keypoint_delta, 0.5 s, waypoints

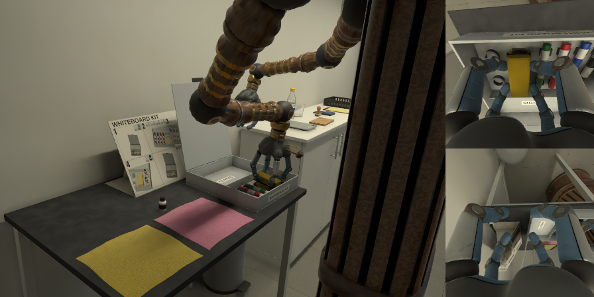R 112 375 1651, -26 91 -32, 14 -29 -95, 69, tips 0 -44 179, 45 0 179, 0 44 179, -44 0 178. L 216 508 1262, -8 99 7, 7 7 -99, 61, tips 0 39 179, 42 -3 178, 2 -41 178, -40 1 178. Base. Camera 560, 2 30 95, 100 -6 0

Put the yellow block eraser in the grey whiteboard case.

R500500500t500500500i500500500m500500500r500500500 L498513501506498510508503480t501488496i482512493m488515494r513489494 B500500500
